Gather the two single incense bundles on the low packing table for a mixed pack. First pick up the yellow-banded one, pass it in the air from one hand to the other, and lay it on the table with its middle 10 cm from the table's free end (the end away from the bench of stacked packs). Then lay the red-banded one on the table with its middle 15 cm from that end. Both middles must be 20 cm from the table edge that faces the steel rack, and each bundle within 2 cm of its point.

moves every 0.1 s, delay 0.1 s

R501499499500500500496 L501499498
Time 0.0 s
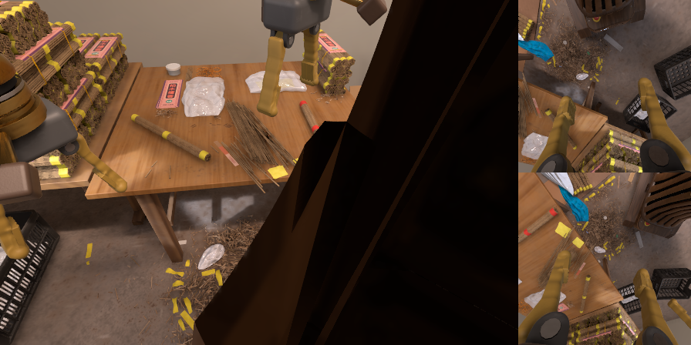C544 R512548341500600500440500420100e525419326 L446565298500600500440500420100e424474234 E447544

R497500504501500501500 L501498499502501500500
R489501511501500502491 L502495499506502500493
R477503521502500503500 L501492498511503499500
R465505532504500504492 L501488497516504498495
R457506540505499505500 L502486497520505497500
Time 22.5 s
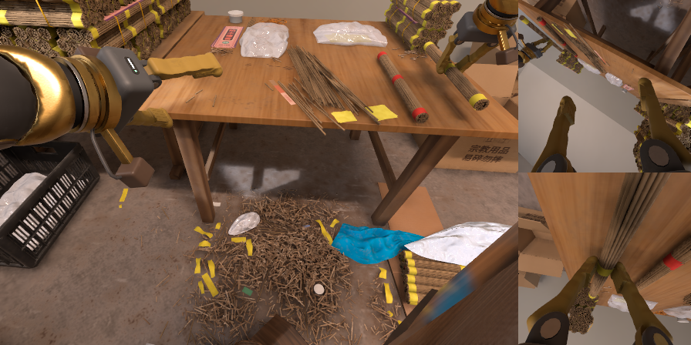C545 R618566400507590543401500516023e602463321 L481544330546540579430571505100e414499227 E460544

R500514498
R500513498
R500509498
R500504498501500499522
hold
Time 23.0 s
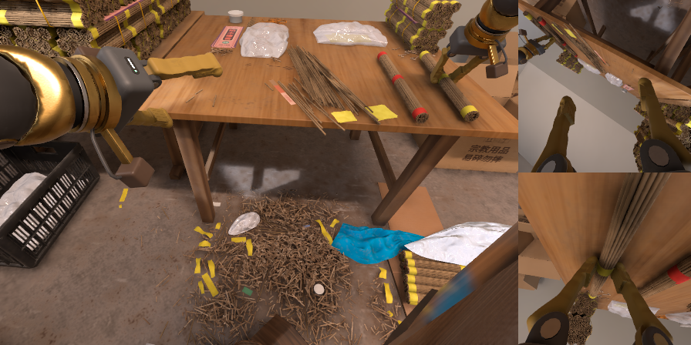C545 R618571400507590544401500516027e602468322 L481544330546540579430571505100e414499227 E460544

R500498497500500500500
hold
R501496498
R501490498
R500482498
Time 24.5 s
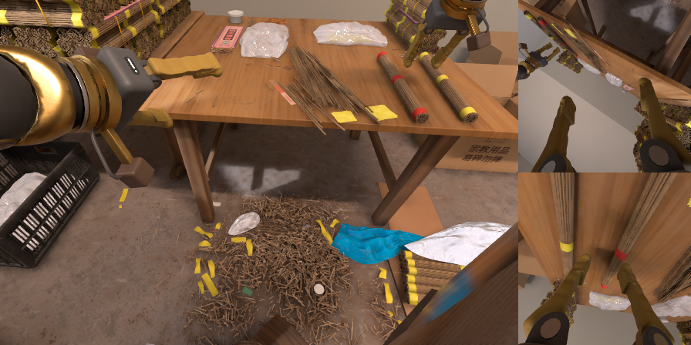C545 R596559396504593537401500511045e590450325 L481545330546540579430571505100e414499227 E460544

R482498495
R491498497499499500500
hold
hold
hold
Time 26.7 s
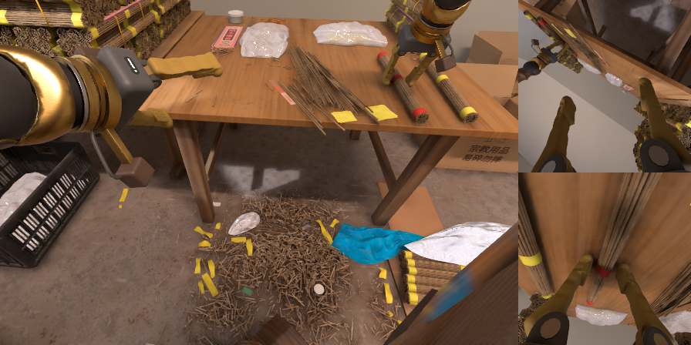C545 R590571399503594534400500509024e584461329 L481544330546540579430571505100e414499227 E460544

hold
hold
R501497498
R501492499500499500500
R502485499
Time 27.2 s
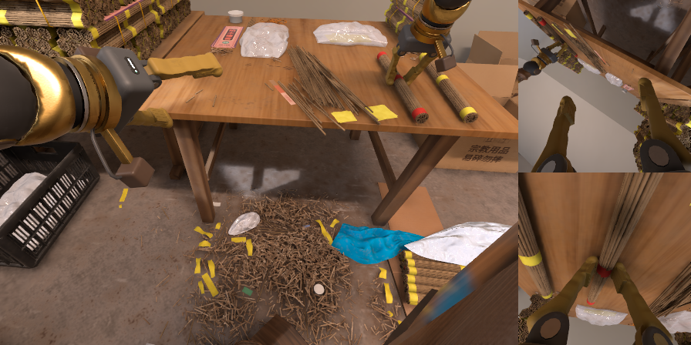C545 R590571399503594534400500509023e585461329 L481545330546540579430571505100e414499227 E460544

R506478500
R514475501500499500500
R525479504500498500500
R534486506
R534492506
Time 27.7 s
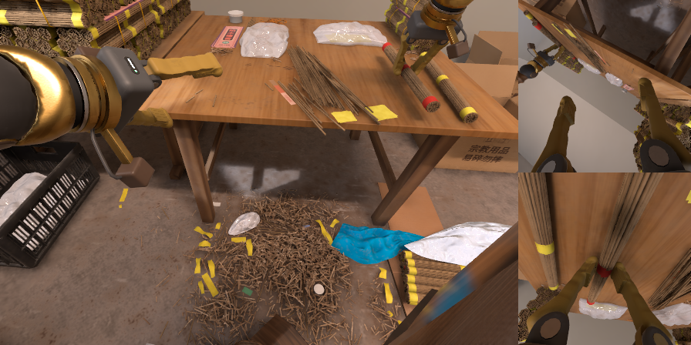C545 R594564400502594534400500506023e590458327 L481544330546540579430571505100e414499227 E460544

R528495504501499500500
R517496501
R509497499
hold
hold
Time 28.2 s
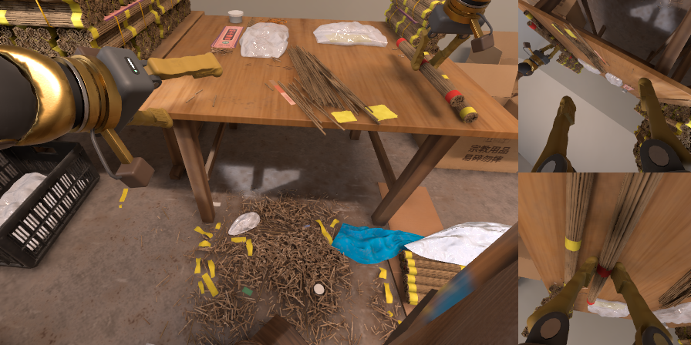C545 R603563402501594534400499505023e595461325 L481544330546540579430571505100e414499227 E460544

hold
R500500498
R500504498
R500510498
R500514498500500499500
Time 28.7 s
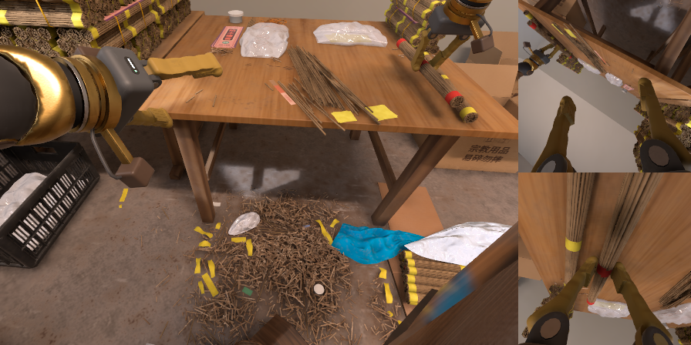C545 R603565402501594534400500505023e594462325 L481544330546540579430571505100e414499227 E460544

R500515498
R500514499
R500510498
R501505498500500500521
R500501498
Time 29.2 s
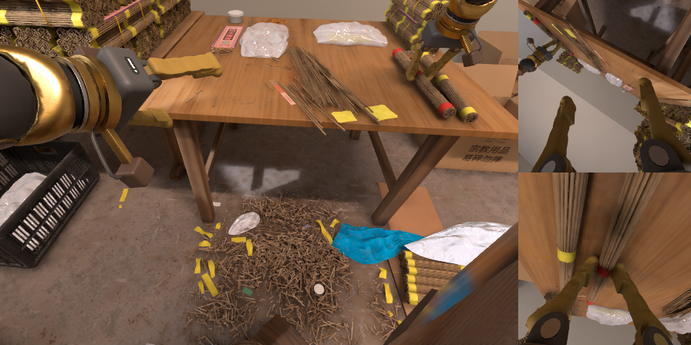C545 R603571402502594534400500505023e593468326 L481544330546540579430571505100e414499227 E460544

hold
hold
R500496498
R501492498
R501486497
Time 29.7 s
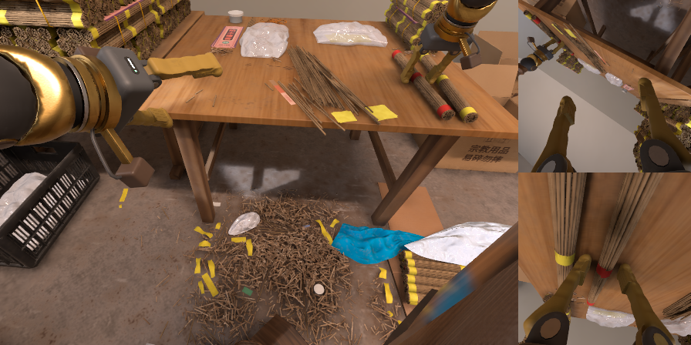C545 R603572402502594534400500505044e593468326 L481544330546540579430571505100e414499227 E460544

R501476496
R500466495500500500523
R500456492
R500450488500500500540
R500447484500500500536
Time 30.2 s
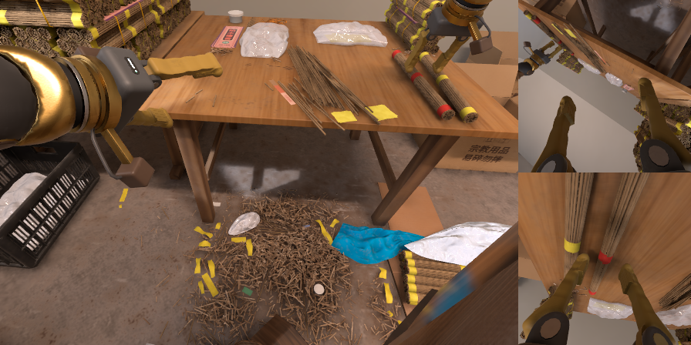C545 R603563401502594534400500505058e594459325 L481545330546540579430571505100e414499227 E460544

R500448482500500500523
R501457484
R501468487
R501481492
hold
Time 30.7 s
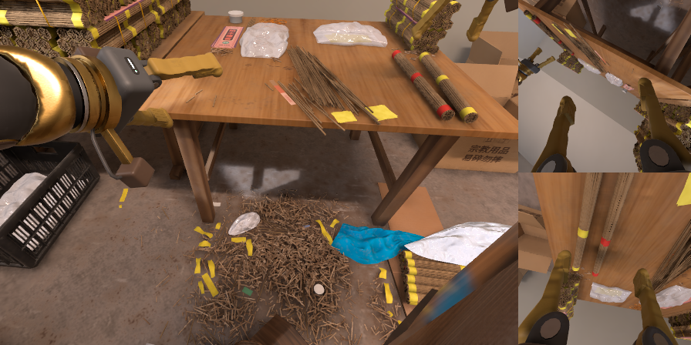C545 R602544395501594534400500505100e595439319 L481545330546540579430571505100e414499227 E460544

hold
hold
hold
hold
hold
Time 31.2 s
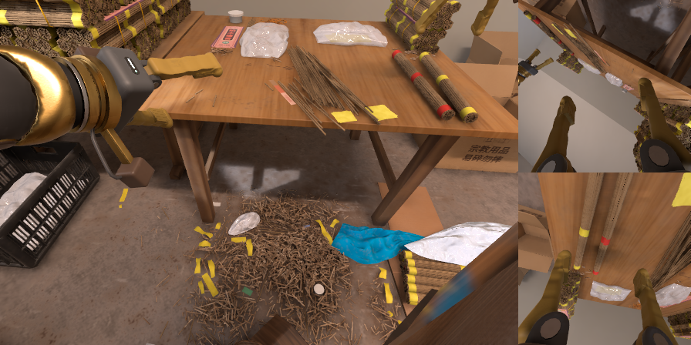C545 R602542395502594534400500505100e595439319 L481544330546540579430571505100e414499227 E460544

hold
hold
hold
hold
hold
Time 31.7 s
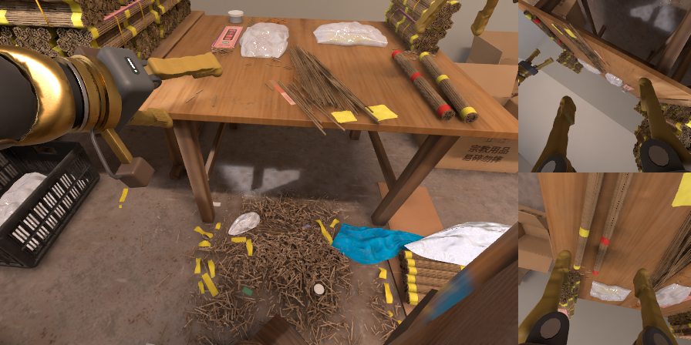C545 R602542395502594534400500505100e595439319 L481544330546540579430571505100e414499227 E460544

hold
hold
hold
hold
hold
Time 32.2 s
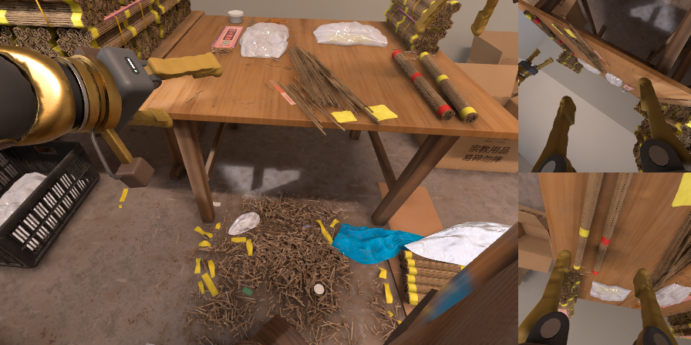C545 R602542395502594534400500505100e595439319 L481544330546540579430571505100e414499227 E460544

done
